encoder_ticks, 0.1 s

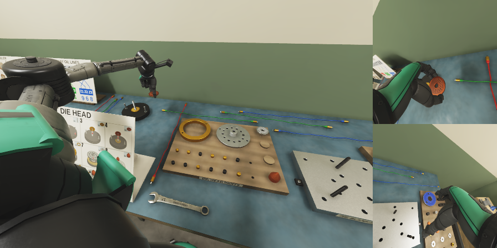R joints 112 43 -102 67 81 -66 36, 662 -299 301, 1 0 -100, 99 -17 1, 96, tips 15 -12 123, 21 106 124, 4 106 125, -13 107 122, -28 104 102. L joints 110 76 -116 74 63 -64 65, 511 626 161, 0 0 -100, -53 -85 0, 49, tips 15 -15 124, 23 -78 125, 6 -79 125, -10 -42 56, -22 -42 51. Torso joints 334. Base. Head 38 39. Camera 87 53 520, 59 48 -65, 62 -79 -3
3324,2537,887,2811,2973,1302,2462,96,15,-12,123,21,106,124,4,106,125,-13,107,122,-28,104,102,3300,2909,731,2887,2770,1320,2786,49,15,-15,124,23,-78,125,6,-79,125,-10,-42,56,-22,-42,51,334,0,0,2048,2481,2488

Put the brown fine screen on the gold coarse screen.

3326,2536,888,2809,2974,1299,2460,96,15,-12,123,21,106,124,4,106,125,-13,107,122,-28,104,102,3296,2934,706,2802,2805,1391,2699,34,16,-29,122,23,-73,124,6,-72,123,-10,-42,56,-22,-41,52,331,0,0,2048,2481,2488
